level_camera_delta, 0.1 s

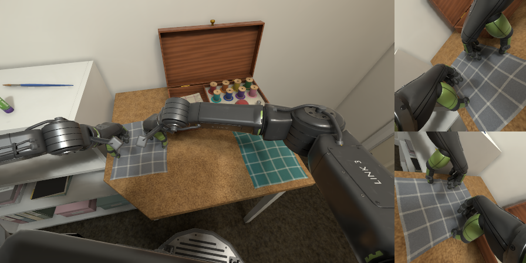R -138 496 350, 0 100 0, -76 0 65, 45, tips 15 17 124, 21 76 125, 4 77 125, -13 77 122, -27 79 109. L -260 495 322, -1 100 1, -15 0 -99, 44, tips 15 -17 124, 21 -76 125, 4 -77 125, -12 -77 122, -28 -79 109. Base. Head 9 52. Camera 514, 0 79 62, 100 0 0

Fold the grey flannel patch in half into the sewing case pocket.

R499501499501500500501t500500500i500501500m500501500r500500500l500500500 L500502500500500499499t500500500i500499500m500499500r500500500l500500500 B500500500
